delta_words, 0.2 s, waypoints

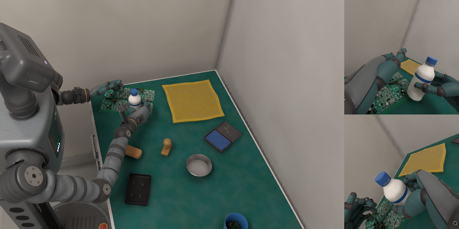R -92 1053 928, -33 35 88, 94 0 35, 43, tips 14 16 124, 21 73 125, 4 75 125, -13 77 121, -28 71 109. L -158 1052 953, 88 42 -22, -36 30 -88, 0, tips 64 -96 80, 23 -81 105, 5 -84 111, -13 -78 106, -32 -69 91. Camera 1143, 5 77 64, 100 -7 0

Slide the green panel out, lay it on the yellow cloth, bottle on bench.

R right 1 close 15t500528494i499485497m500490497r500497500l500500500 L left 22 down 36 away 7 tipaway 19 cw 6 tipleft 6i500500500m500500500r500499501l500499500
